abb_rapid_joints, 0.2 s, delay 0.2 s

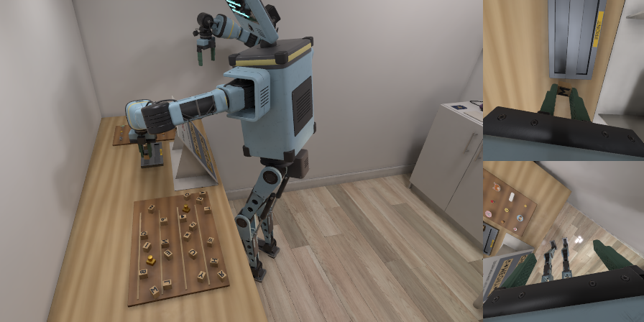R joints 108 34 -72 90 -84 111 -121, 481 -185 356, 0 0 -100, 0 -100 0, 110. L joints 96 67 -105 101 -96 72 -21, 427 402 78, 0 0 -100, -84 -55 0, 24. Torso joints 504. Base. Camera -521 1237 849, 39 -73 -56, -87 -49 2
T_ROB_R: MoveAbsJ [107.6,33.6,-72.3,90.2,-83.9,111.3,-121.5], vmax, fine, tool0;
T_ROB_R: g_MoveTo 110.0;
T_ROB_L: MoveAbsJ [96.3,66.6,-104.9,100.9,-95.7,71.9,-21.2], vmax, fine, tool0;
T_ROB_L: g_MoveTo 24.1;
Set_torso [504.0];
Set_base [0.0,0.0,0.0];

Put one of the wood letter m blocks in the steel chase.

T_ROB_R: MoveAbsJ [107.8,33.6,-72.2,90.3,-83.9,111.3,-121.4], vmax, fine, tool0;
T_ROB_L: MoveAbsJ [95.5,47.3,-104.2,84.1,-92.2,71.6,-11.5], vmax, fine, tool0;
T_ROB_L: g_MoveTo 18.1;
